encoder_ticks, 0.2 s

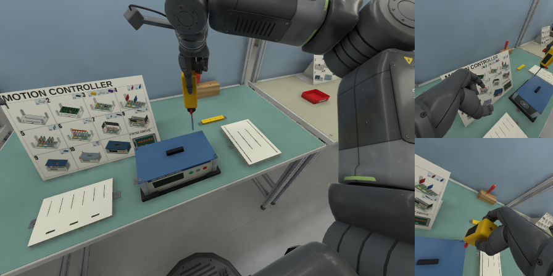R joints 129 34 -101 98 83 -91 80, 518 -153 296, 1 -1 -100, 94 -34 1, 36, tips 15 21 124, 23 72 125, 5 73 125, -10 43 56, -22 42 51. L joints 110 58 -86 65 131 -76 4, 546 314 305, -22 -60 -77, -94 34 0, 30, tips 15 -15 124, 15 -78 126, 6 -44 74, -10 -40 66, -22 -38 59. Torso joints 269. Base. Camera 100 -31 501, 65 -29 -70, -38 -92 2
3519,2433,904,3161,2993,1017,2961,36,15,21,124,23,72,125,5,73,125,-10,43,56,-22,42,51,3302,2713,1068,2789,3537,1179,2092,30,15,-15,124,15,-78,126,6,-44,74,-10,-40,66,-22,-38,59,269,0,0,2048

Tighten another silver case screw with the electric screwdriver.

3520,2469,896,3170,2981,998,2971,21,16,46,117,22,60,122,5,60,121,-11,43,55,-21,42,51,3301,2713,1068,2788,3537,1179,2091,30,15,-15,124,15,-78,126,6,-44,73,-10,-40,66,-21,-39,59,269,0,0,2048
